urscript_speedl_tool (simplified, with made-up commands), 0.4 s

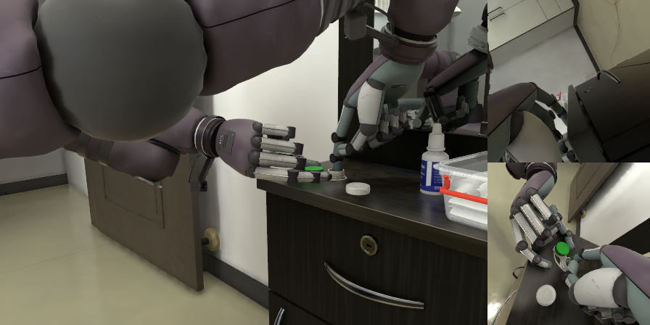R 166 141 564, 5 99 -15, -32 15 94, 0, tips 34 88 106, 29 118 140, 6 31 67, -9 30 62, -21 30 57. L 98 152 622, 98 21 2, -3 2 100, 36, tips 15 -6 140, 15 -77 141, 7 -35 79, -9 -32 70, -22 -32 63. Camera 789, -1 21 98, 100 4 0

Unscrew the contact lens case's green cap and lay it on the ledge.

right: speedl(in_tool([0.000, 0.000, 0.000, 0.00, 0.00, 0.00]), a=5)
right: rq_move(255)
right: set_thumb([0.000, 0.000, 0.000])
right: set_index([-0.001, -0.006, 0.001])
right: set_middle([0.000, 0.000, 0.000])
right: set_ring([0.000, 0.000, 0.000])
right: set_little([0.000, 0.000, 0.000])
left: speedl(in_tool([0.001, 0.016, -0.004, 0.00, 0.00, 0.00]), a=5)
left: rq_move(180)
left: set_thumb([0.000, -0.003, 0.000])
left: set_index([0.000, 0.000, 0.000])
left: set_middle([0.000, 0.000, 0.000])
left: set_ring([0.000, 0.000, 0.000])
left: set_little([0.000, 0.000, 0.000])
